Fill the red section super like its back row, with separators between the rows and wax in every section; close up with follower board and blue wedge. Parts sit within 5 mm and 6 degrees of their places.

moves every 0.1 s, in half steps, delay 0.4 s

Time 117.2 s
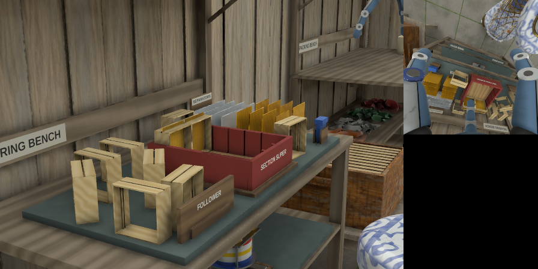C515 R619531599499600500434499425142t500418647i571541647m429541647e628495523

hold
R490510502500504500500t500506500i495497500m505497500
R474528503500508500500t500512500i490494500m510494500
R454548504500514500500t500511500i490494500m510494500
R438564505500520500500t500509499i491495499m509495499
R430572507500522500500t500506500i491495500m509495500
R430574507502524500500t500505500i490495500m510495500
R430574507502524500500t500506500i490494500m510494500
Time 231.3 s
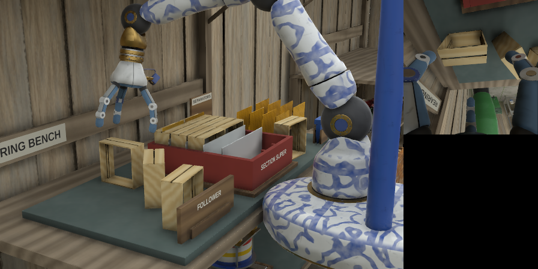C515 R452581576485597481539488409132t500426646i564537647m436537647e540503571

hold
hold
hold
R498508500
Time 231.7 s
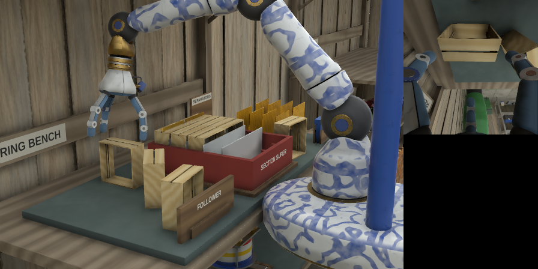C515 R446586573487597479547488413132t500426646i564537647m436537647e533508572

R498516500498502500500
R500522500
R500522502
R500518502
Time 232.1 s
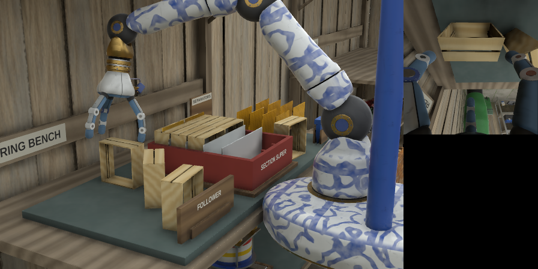C515 R445586573487597479547488412132t500426646i564537647m436537647e532509572

R500514500t500502501i498499500m502499500
R500510500t500508500i494496500m507496500
Rt500511500i491495500m510494500
Rt500510500i491495500m510494500
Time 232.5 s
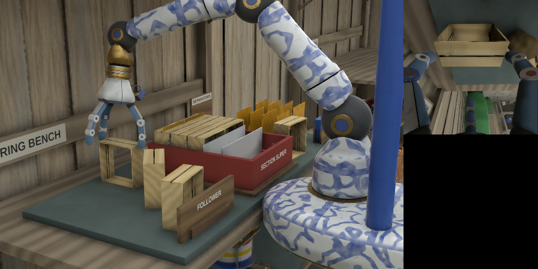C515 R445591573487597479546487412132t500426646i564537647m436537647e531510573

Rt500496500i502500500m510494500
Rm510494500
Rt500501501i495495501m502499500
Rt500510501i487492501m505497500
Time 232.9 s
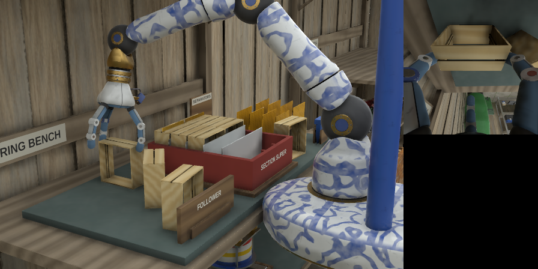C515 R445593573486597479546487412119t500432646i559536646m444532647e531510573

Rt500514501i483490501m508495500
Rt500513501i486489501
Ri488486501
Ri490485501
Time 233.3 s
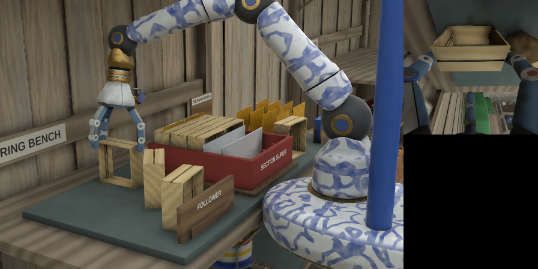C515 R445592573486597479546487412115t500429647i560535647m453527647e531510573

Ri490484501
hold
hold
R500474500
R500448500
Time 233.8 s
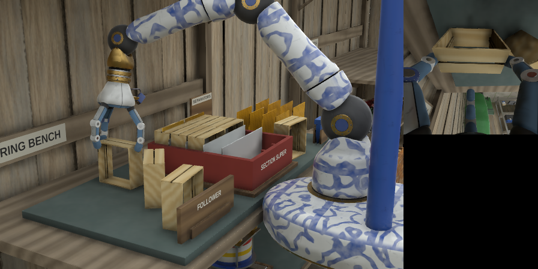C515 R445592573486597479546487412104t500432647i555537646m460523647e531510573

R500428500
R502422500502500502500i490484501
R506432497505500503500
R511446492506500509500
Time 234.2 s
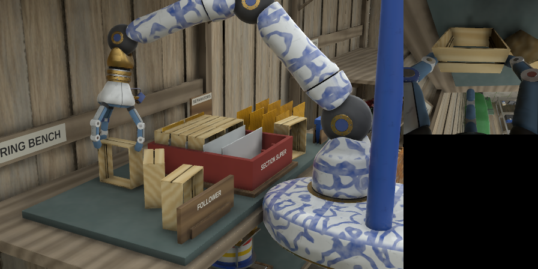C515 R445591573487597479546487412104t500432647i556536646m461523647e531510573

R520458486512500518500
R529460482517500527500t499511501i491484501
R536464483518500529500
R533468490515502526500
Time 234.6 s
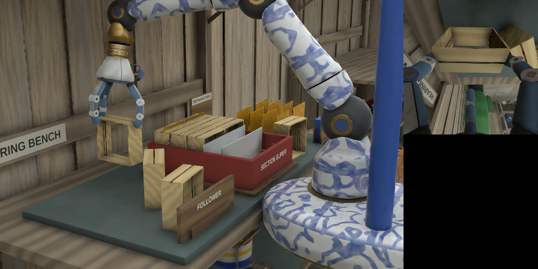C515 R445577573486597480546488412104t500432647i556536646m461522647e535507571

R537466501507514517500
R545460510498526511500
R550462519493532505500
R551472525491534504500
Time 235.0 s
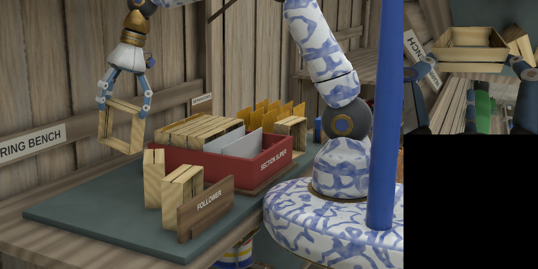C515 R450568570469594490546506412105t500431646i557535646m461522647e550497565

R552478527491536506500
R554480527491538506500
R554476527491536506500
R554474527491536506500
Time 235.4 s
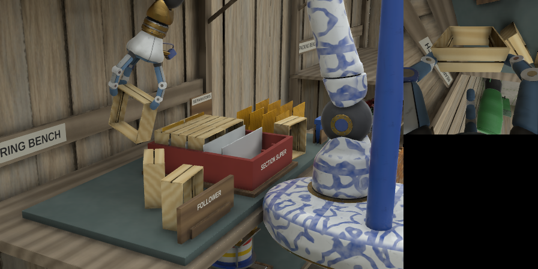C515 R459560572459591497531511406105t500431646i557535646m461522647e564492559

R556482528491536506500
R558492528491536504500
R556498528491536504500
R556500528491536506500
